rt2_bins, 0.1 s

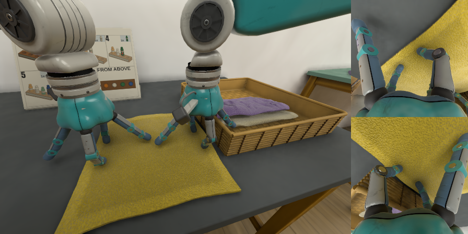R 398 0 14, 2 -5 -100, 90 44 0, 43, tips 0 -28 123, 97 0 108, 0 28 123, -92 0 112. L 322 197 14, 0 1 -100, 89 46 1, 43, tips 0 29 123, 92 0 112, 0 -28 122, -92 0 112. Base. Head 10 32. Camera 164 15 209, 83 15 -53, 17 -98 0

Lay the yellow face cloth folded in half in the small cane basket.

0 128 128 128 128 128 128 176 128 131 128 128 128 128 128 125 128 128 128 128 128 129 129 128 128 128 182 128 124 127 128 128 129 128 134 127 128 128 129 128 128 128 128 128
